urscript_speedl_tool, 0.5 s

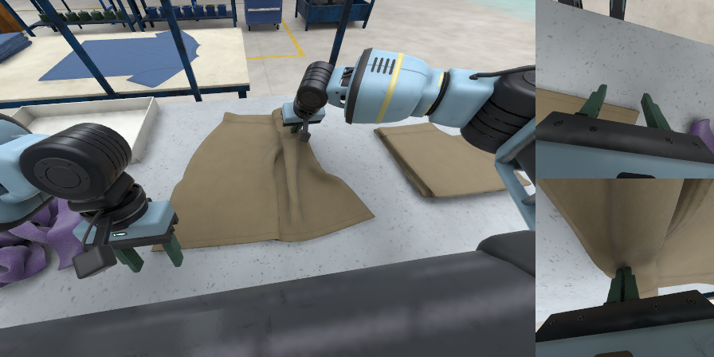R 89 391 475, -8 90 42, -99 -2 -16, 3. L -201 351 63, 4 94 -35, -99 0 -13, 61. Base. Head -8 55. Camera 412, 0 82 57, 100 0 0

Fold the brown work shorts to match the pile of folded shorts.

speedl(in_tool([-0.004, -0.006, -0.009, 0.00, 0.00, 0.00]), a=5) # right
rq_move(241) # right
speedl(in_tool([-0.005, 0.000, -0.007, -0.01, -0.03, 0.05]), a=5) # left
rq_move(104) # left
set_base([0.000, 0.000, 0.000])
set_head([0.00, 0.00])
